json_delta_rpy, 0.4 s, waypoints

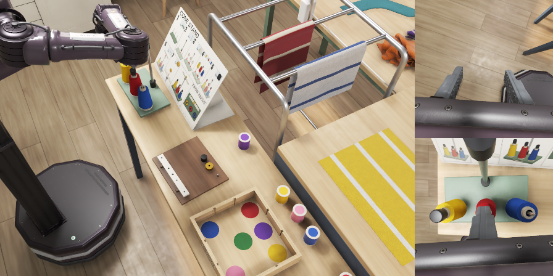R 461 -104 175, 35 -4 -94, -14 -99 0, 0. L 228 478 133, 42 0 -91, 0 -100 0, 64. Base. Camera -126 -1197 1327, 39 44 -81, 74 -67 0

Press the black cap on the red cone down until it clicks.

{"right": {"position": {"x": -0.4, "y": -0.4, "z": -5.6}, "rotation": {"roll": 0.1, "pitch": -0.1, "yaw": 0.0}}, "left": {"position": {"x": 0.1, "y": 0.1, "z": -0.1}}}
